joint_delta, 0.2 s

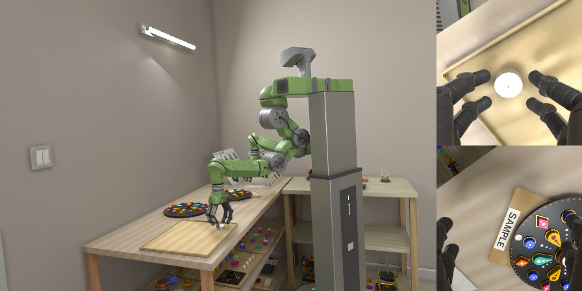R joints -19 -11 78 42 126 141 54, 495 -55 118, 0 0 -100, 0 100 0, 126, tips 18 -74 147, 18 74 147, -18 74 147, -18 -74 147. L joints 75 -49 89 58 42 -121 -123, 167 503 40, 1 0 -100, 0 100 0, 43, tips 19 29 146, 18 -30 147, -18 -30 147, -18 30 146. Torso joints 694. Base. Camera -940 1307 497, 80 -60 -7, -60 -80 -7

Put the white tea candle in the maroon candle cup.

L500504488500492512493490t500493501i500508500m500509500r500492501 B500500500
